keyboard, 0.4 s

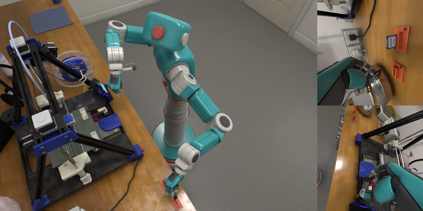R -167 741 596, 9 97 21, -24 23 -94, 6, tips 11 20 72, 11 42 73, 4 28 49, -7 27 43, -14 25 39. L 50 850 203, 21 77 -61, 95 -2 30, 0, tips 10 -27 82, 15 -36 80, 1 -33 80, -7 -26 44, -14 -26 40. Camera 921, -1 82 57, 100 1 0

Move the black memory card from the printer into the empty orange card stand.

L> d5 f23 s10 i1 q5 l1
